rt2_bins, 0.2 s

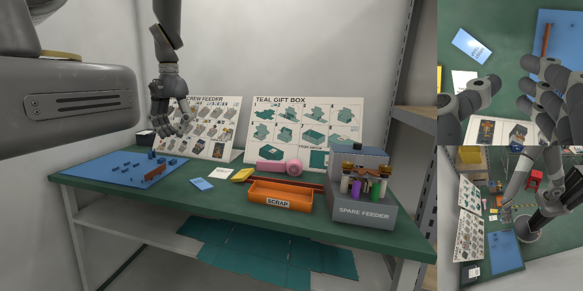R 491 109 980, 0 0 -100, -7 100 0, 20, tips 0 -23 176, 30 20 178, 0 20 178, -30 20 178. Base. Camera -98 -325 1130, 87 40 -27, 42 -91 -1

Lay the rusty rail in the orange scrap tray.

0 125 147 106 128 128 128 221 128 128 128 128 128 128 128 128 128 128 128 128 128 128 128
